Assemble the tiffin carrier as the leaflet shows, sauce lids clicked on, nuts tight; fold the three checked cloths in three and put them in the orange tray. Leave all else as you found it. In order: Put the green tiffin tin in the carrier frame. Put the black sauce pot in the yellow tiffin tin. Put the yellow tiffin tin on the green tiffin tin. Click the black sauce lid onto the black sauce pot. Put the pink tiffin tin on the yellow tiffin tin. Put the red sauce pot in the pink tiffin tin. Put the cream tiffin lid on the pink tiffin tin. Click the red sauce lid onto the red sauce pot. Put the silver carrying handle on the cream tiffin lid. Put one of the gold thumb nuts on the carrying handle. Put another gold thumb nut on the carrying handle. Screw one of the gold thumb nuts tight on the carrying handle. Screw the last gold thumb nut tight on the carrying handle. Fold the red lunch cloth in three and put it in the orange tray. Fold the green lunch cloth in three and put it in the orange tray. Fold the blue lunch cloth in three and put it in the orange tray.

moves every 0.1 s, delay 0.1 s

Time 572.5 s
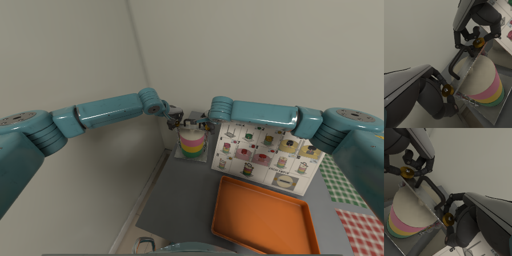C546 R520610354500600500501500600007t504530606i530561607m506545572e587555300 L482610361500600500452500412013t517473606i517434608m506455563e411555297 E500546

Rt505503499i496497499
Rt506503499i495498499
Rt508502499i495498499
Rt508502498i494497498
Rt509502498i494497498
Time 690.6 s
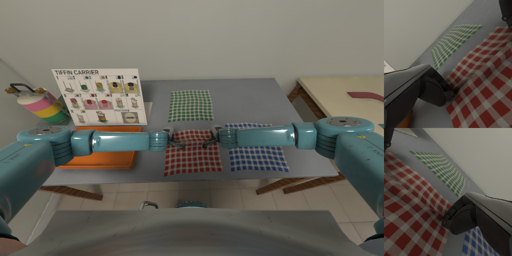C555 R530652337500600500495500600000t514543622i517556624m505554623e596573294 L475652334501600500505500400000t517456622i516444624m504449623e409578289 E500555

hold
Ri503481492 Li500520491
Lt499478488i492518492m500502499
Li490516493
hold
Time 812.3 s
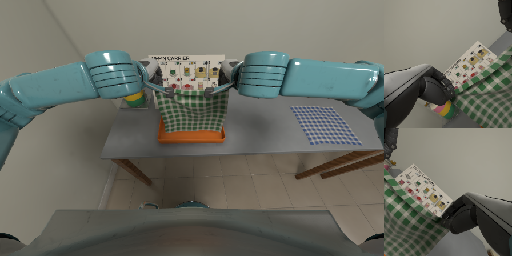C555 R528568339500594534499466594000t516543622i521557625m505557624e602538295 L473567339500594534501534406000t518456622i523442625m505450622e401546293 E500555

hold
hold
hold
hold
hold
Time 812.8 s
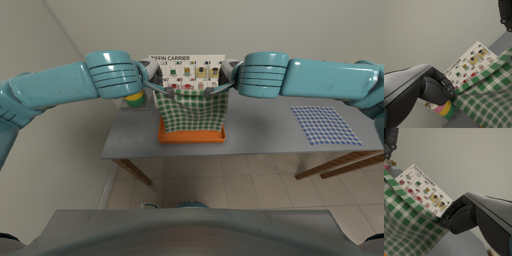C555 R528568339500594534499466594000t516543622i521557625m505557624e602538295 L473567339500594534501534406000t518456622i523442625m505450622e402546293 E500555

hold
hold
hold
hold
hold
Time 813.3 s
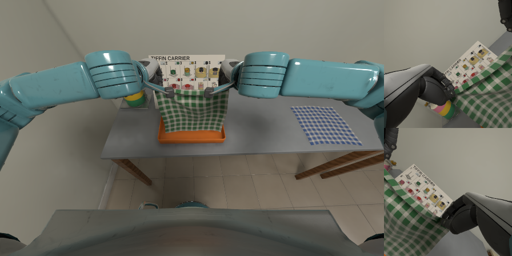C555 R528568339500594534499466594000t516543622i521557625m505557624e602538295 L473567339500594534501534406000t518456622i523442625m505450622e402546293 E500555

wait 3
R500502499 L499502499
R499505499 L499505499
R499509498 L498509498
R499512498 L497512498
R499515497 L496514497
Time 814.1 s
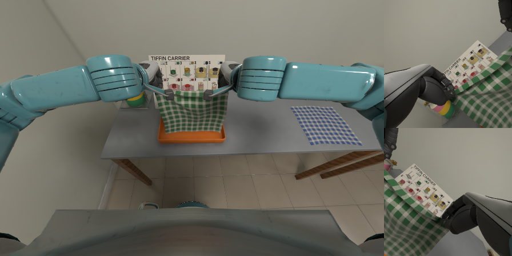C555 R528570339500594534499466594000t516543622i521557625m505557624e602540295 L473569339500594534501534406000t518456622i523442625m505450622e401547292 E500555

R498516496501500500500 L496516497
R498517495 L496517496
R499517495 L497517495
R500516495 L499516494
R500516496 L500516495
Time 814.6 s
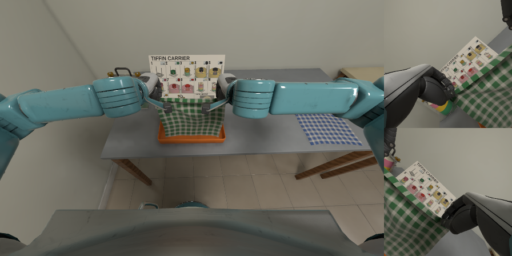C555 R527578337500594534499466594000t516543622i521557625m505557624e601545295 L471577337500594534501534406000t518456622i523442625m505450622e399551289 E500555

R500516502e500505499 L499516500
R500514508 L499515506
R500512512 L500513511
R500511513 L500512513e500501500
R500511513 L500511514
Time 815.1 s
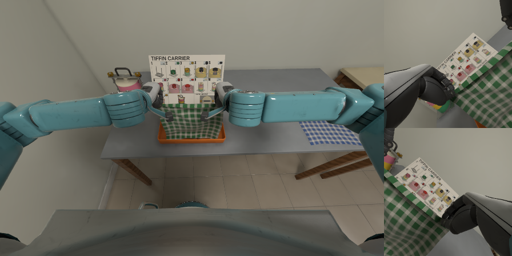C555 R527586339500594534499466594000t516543622i521557625m505557624e601548294 L471585338500594534501534406000t518456622i523442625m505450622e398556288 E500555

R500511513 L500511514
R500511514 L500511514
R501510514 L500511514
R500510514 L500510514
R500511514 L500510514
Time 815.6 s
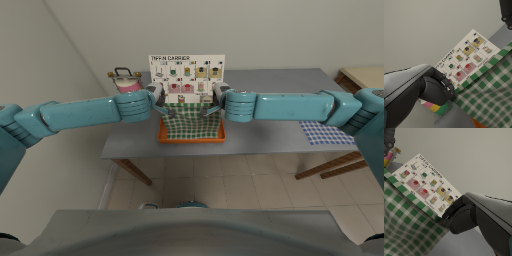C555 R527591346500594534499466594000t516543622i521557625m505557624e600551294 L471591345500594534501534406000t518456622i523442625m505450622e399557288 E500555

R500510514 L500510514
R500509514 L500510514
R500509514e497500502 L500510514
R500510514 L500510514
R500510514 L500510515
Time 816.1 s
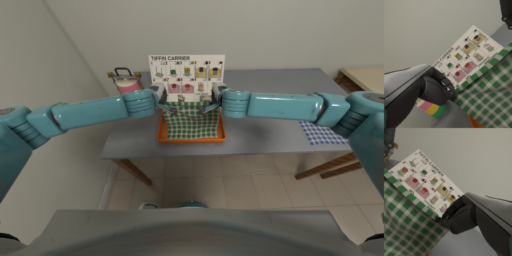C555 R527597353500594534499466594000t516543622i521557625m505557624e599553295 L471597353500594534501534406000t518456622i523442625m505450622e401559289 E500555

R501510514 L500510515e505500503
R501509514 L500509515
R500509514 L499509515
R500510515 L499510514
R500509515 L500509514
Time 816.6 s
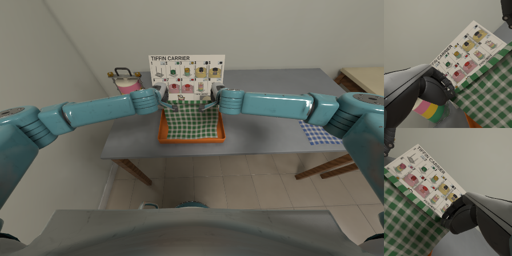C555 R527603362500594534499466594000t516543622i521557625m505557624e595555296 L471603361500594534501534406000t518456622i523442625m505450622e405561290 E500555

R500508513 L500508513
R500507511 L500507511
R500506508 L500506508
R500504506 L500504506
L500502503
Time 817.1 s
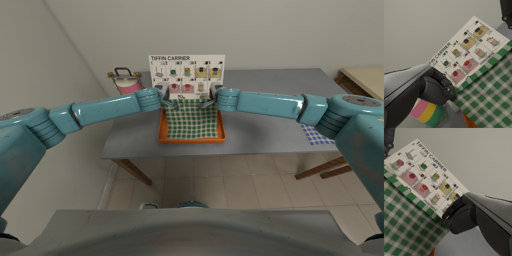C555 R527606367500594534499466594000t516543622i521557625m505557624e593556296 L471606367500594534501534406000t518456622i523442625m505450622e407562291 E500555

hold
L500500500
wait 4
R500501498 L500501498
R500502495 L500502495
R500504491 L500503491
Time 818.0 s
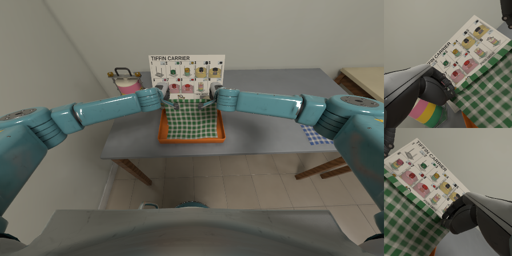C555 R527607368500594534499466594000t516543622i521557625m505557624e593557296 L471607367500594534501534406000t518456622i523442625m505450622e407562291 E500555

R500504489e504500498 L500503488
R500505486e504500498 L500504486
R500505485 L500504484
R500507484 L500505483e494501496
R500506484 L500505483
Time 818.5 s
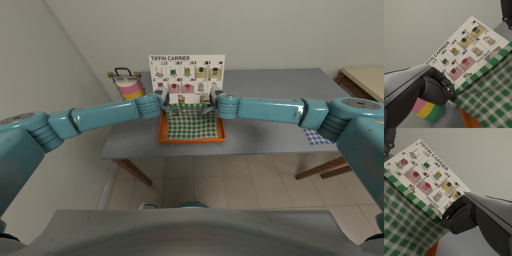C555 R527609361500594534499466594000t516543622i521557625m505557624e595558295 L471609360500594534501534406000t518456622i523442625m505450622e404564288 E500555

R500507483 L500505483
R500507483 L500506483
R500507484 L500506483
R500508485 L500507484
R500509486 L500509485
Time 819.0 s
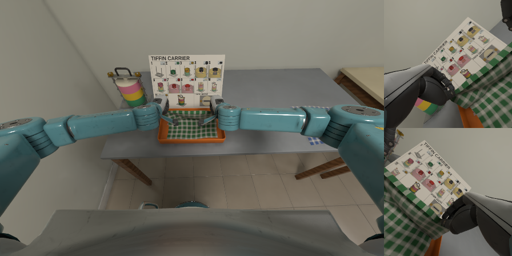C555 R527613353500594534499466594000t516543622i521557625m505557624e597561293 L471611352500594534501534406000t518456622i523442625m505450622e402566286 E500555

R500511486 L500510486
R500512486e501504497 L500511486
R500512487 L500511486
R500512487 L500512486
R500512487 L500512487
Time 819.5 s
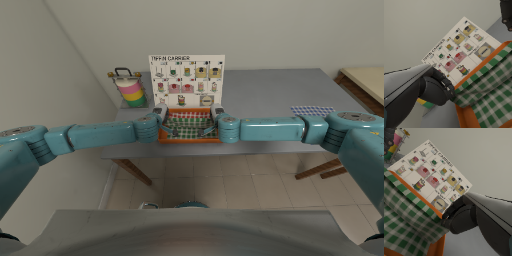C555 R527618346500594535499465594000t516543622i521557625m505557624e598564291 L471617344500594534501534406000t518456622i523442625m505450622e401569283 E500555

R501511487 L500511487e499504497
R501512487 L500511487
R500511488 L500510488
R500509490 L500509489
R500506493 L500506492
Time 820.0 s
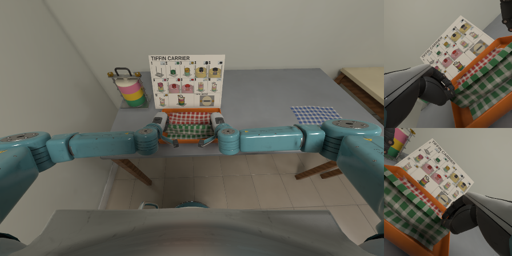C555 R527624339500594534499466594000t516543622i521557625m505557624e598569288 L471623337500594534501534406000t518456622i523442625m505450622e401572280 E500555

R500505495 L500505494
hold
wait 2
R500500500
R500501501 L500501501
R500502503499500500500 L500502503499500500500
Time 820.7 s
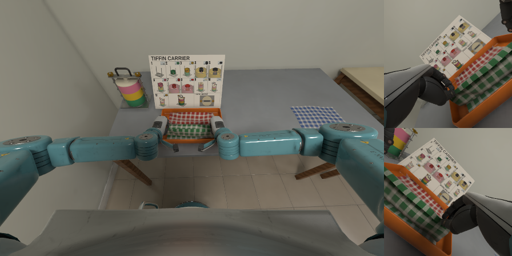C555 R527626336500594534499466594000t516543622i521557625m505557624e598570287 L471625335500594534501534406000t518456622i523442625m505450622e401574279 E500555

R500503505498500500500 L500504505498500500500
R500505507497500500500 L500506508497500500500
R500507510497500500500 L500508510497500500500
R500508512496500500500e496496505 L500509512496500500500
R500509512496500500500 L500509513496500500500
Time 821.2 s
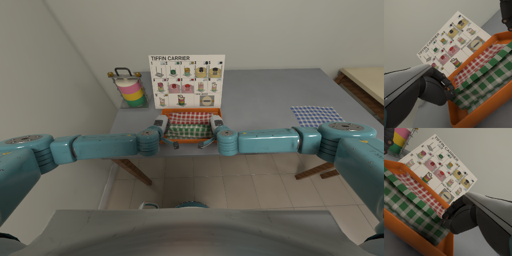C555 R527629339500595531499469595000t516543622i521557625m505557624e597570288 L471627338500595531501531405000t518456622i523442625m505450622e402574280 E500555

R500509511496500500500 L500510513496500500500
R500510511496500500500 L500511511496500500500
R500510511496500500500 L500512510495500500500
R500511510495500500500 L500512510495500500500e506497506
R500512509495500500500 L500513510495500500500
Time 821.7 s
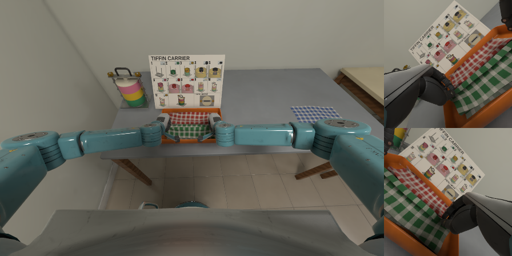C555 R527635346500597523499477597000t516543622i521557625m505557624e594569290 L471634344500598522501522402000t518456622i523442625m505450622e405573283 E500555

R500512509495500500500 L500513509495500500500
R500513508495500500500 L500514508495500500500
R500511508496500500500 L499513508496500500500
R500510507496500500500 L500512507496500500500
R500508506497500500500 L500509505497500500500
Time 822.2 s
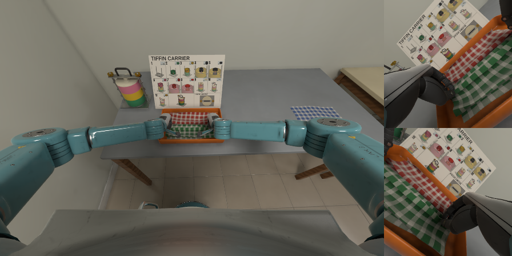C555 R527641349500599515499485599000t516543622i521557625m505557624e591570291 L471640348500599514501514401000t518456622i523442625m505450622e408574285 E500555

R500506505498500500500 L500506504498500500500
R501504503498500500500 L500504502
L500502501
R500500500
hold
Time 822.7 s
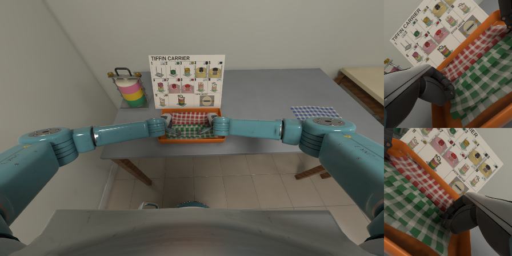C555 R527643351500599510499490599000t516543622i521557625m505557624e589570292 L471643350500599511501511401000t518456622i523442625m505450622e410574286 E500555

hold
Rt503521490i499484493m500493497 Lt500479490i497519492m500502499
Rt501510496i499490497m500496499 Lt499491496i497511496m500498501
Rt500497501i499498500m499500501 Lt497504501i498503499m500494502
Rt499492502i499501501m499501501 Lt497509502i498499500m500492503
Rt499492502 Lt498510502m500492502
Lt498509502m499494502
R500499500t500494500i500505500m500505500 L500499500t499507501i500495501m500494501
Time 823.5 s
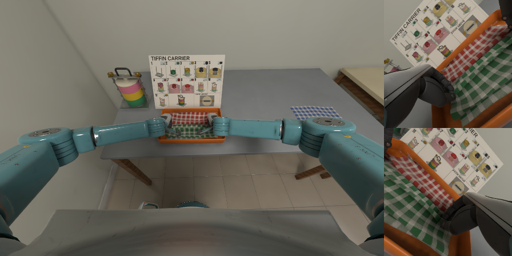C555 R527644351500599510499490599005t515537624i521557625m504558625e589570292 L471643350500599511501511401006t516463624i521442625m505442625e410574286 E500555

Lt500504500i500496500m500497500
Rt500496500i500504500 L500499500t500504500i500495500m500496500
R500499500t500495500i500505500m500505500 L500499500t500504500i500495500m500496500
R500498500
Re500496502 L500498500
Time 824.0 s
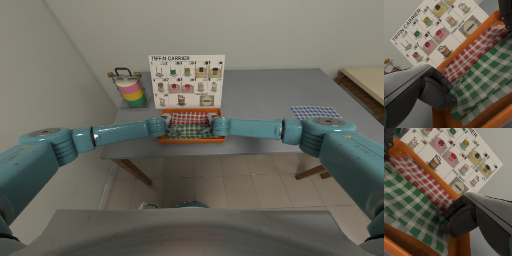C555 R527643351500599510499490599019t515529624i521564625m504564625e589570292 L471643350500599511501511401021t515471625i521435625m504435626e410574286 E500555

R500498501 L500497500
R499496501 L500496501
R500492501 L500493502
R500487502 L500487502
R500482502 L500481502e495489505
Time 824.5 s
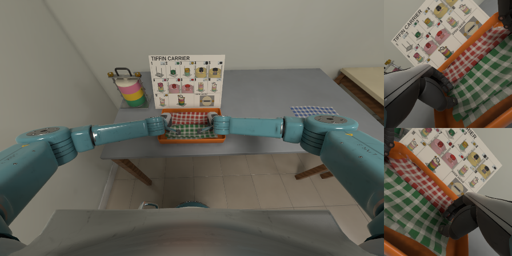C555 R527641352500599510499490599023t515528624i521566625m504566625e589569293 L471641350500599511501511401024t514472625i521434626m504434626e410574286 E500555

R500477501 L500476501
R500472500 L500473500
R500470500e507483504 L500470500
R500476500 L500476500
R500488500 L500489500
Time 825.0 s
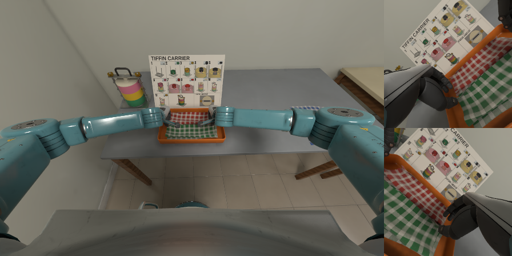C555 R527628352500599510499490599023t515528624i521566625m504566625e593562294 L471628351500599511501511401024t514472625i521434626m504434626e407567288 E500555

L500498500499500500500
hold
hold
B500499500
B500497500
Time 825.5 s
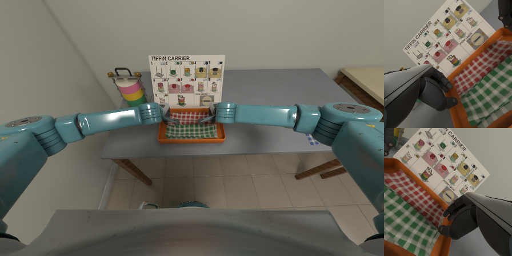C555 R527625352500599510499490599023t515528624i521566625m504566625e593561295 L471625351500599510501510401024t514472625i521434626m504434626e406566288 E500555

B500492500
L501500500 B500485500
B500479500
B500474500
B500468500
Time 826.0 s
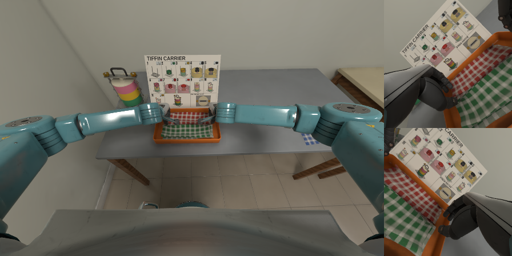C555 R530627355500599510500490599023t515528624i521566625m504566625e596563297 L474627354500599510500510401024t514472625i521434626m504434626e409568292 E500555

B500463500
B500458500
B500454500
B500449500
B500445500
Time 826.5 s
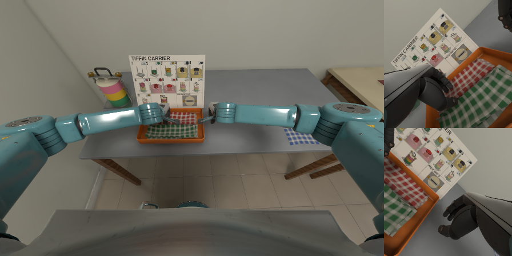C555 R529628353500599510500490599023t515528624i521566625m504566625e592563295 L472628352500599510500510401024t514472625i521434626m504434626e405569290 E500555

B500441501
B500438501
B500435500
B500433500
B500431500
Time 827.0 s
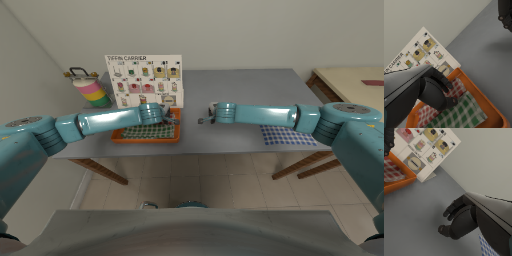C555 R529630354500599510500490599023t515528624i521566625m504566625e591565296 L472630353500599510500510401024t514472625i521434626m504434626e404570291 E500555

B500430500
B500429500
B500428500
B500427500
B500428501
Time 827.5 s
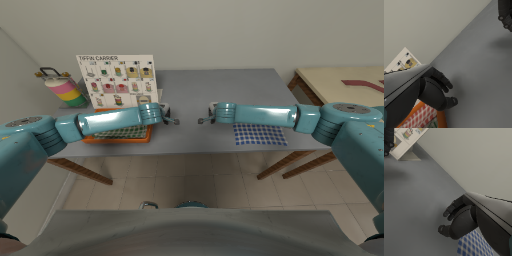C555 R528625354500599510500490599023t515528624i521566625m504566625e589560296 L471625353500599510500510401024t514472625i521434626m504434626e402566292 E500555

B500429501
B500431500
B500433500
B500435500
B500438500
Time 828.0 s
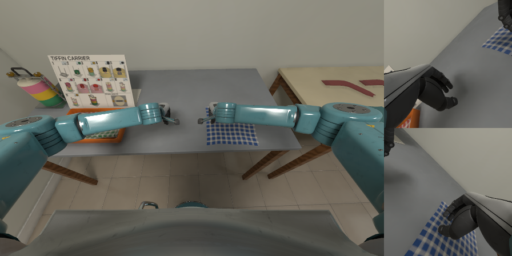C555 R531628354500599510500490599023t515528624i521566625m504566625e597564296 L475628353500599510500510401024t514472625i521434626m504434626e410569291 E500555

B500442500
B500445500
B500449500
B500453500
B500458500
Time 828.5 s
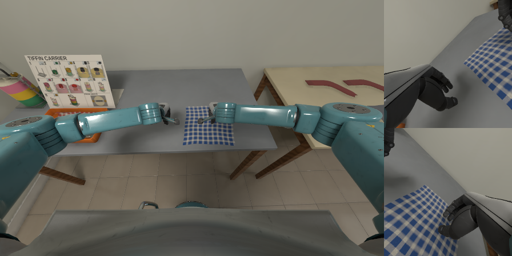C555 R526625353500599510500490599023t515528624i521566625m504566625e589560295 L470625352500599510500510401024t514472625i521434626m504434626e402566291 E500555

B500463501
B500469501
B500474500
B500480500
B500485500
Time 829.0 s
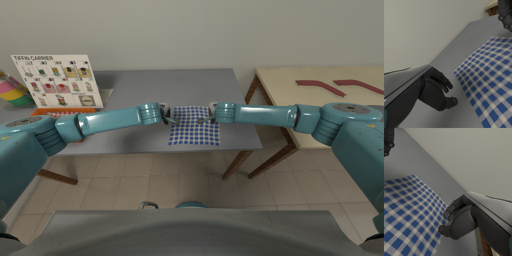C555 R527627353500599510500490599023t515528624i521566625m504566625e591562295 L470626352500599510500510401024t514472625i521434626m504434626e404567291 E500555

B500491500
hold
hold
hold
R500502498 L500502498
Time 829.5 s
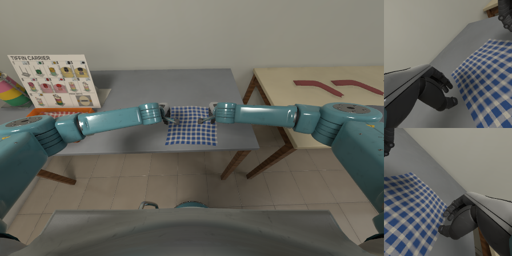C555 R525628352500599510500490599023t515528624i521566625m504566625e591563294 L468628351500599510501510401024t514472625i521434626m504434626e404569288 E500555

R502504495499500500500 L501504496499500500500
R502506491 L501506493
R502508489498501500500 L501508490498499500500
R502510487498501500500 L501510488498499500500
R502511486498501500500 L501511487498499500500
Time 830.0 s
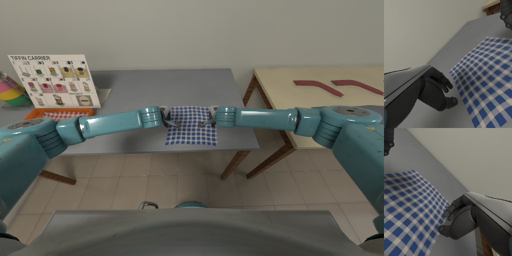C555 R526631347500600508500492600023t515528624i521566625m504566625e592565293 L469632346500600508502508400024t514472625i521434626m504434626e404571287 E500555

R503512484498501500500 L501512486498499500500
R502511484497501500500 L501512486497499500500
R502512484497501500500 L501512486497499500500
R503512485498501500500 L501512486498499500500
R503512484498501500500e503504496 L501512486498499500500
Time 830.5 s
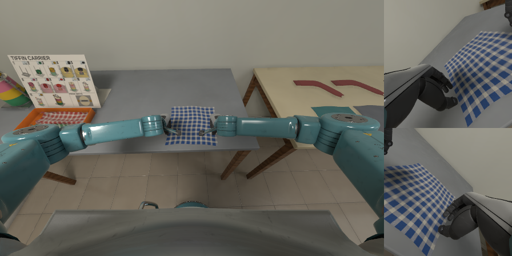C555 R527637339500600504502496600023t515528624i521566625m504566625e593568291 L469637340500600504503504400024t514472625i521434626m504434626e403574285 E500555

R503512484497501500500e503503497 L501512486497499500500
R502513486 L501513488498499500500
R502514488498501500500 L501515490498499499500
R501515493 L501515494e502504498
R500514497 L500514497
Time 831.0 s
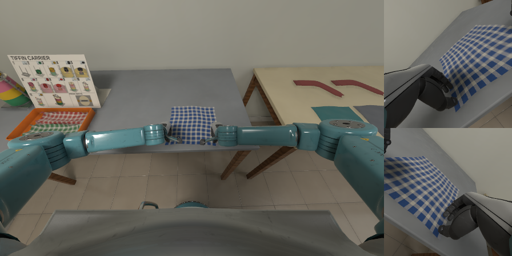C555 R528645332500600500504500600023t515528624i521566625m504566625e594572288 L470645333501600500505500400024t514472625i521434626m504434626e404578283 E500555

R500512499 L500511500
R500508500 L500508500
R500504500
hold
hold
